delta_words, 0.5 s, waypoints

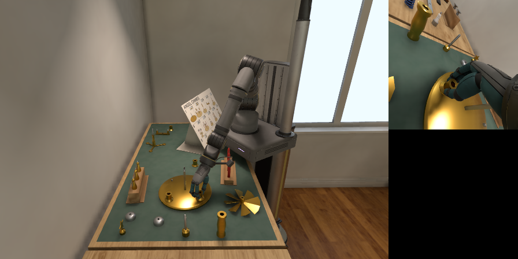R 13 574 690, -2 100 -1, -71 -2 -70, 14, tips 12 25 104, 20 52 106, 5 52 105. Base. Camera 1414, -1 40 92, 100 1 0

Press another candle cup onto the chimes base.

R down 11 tipaway 0 close 14t501515495i499491497m500494498 B500500500
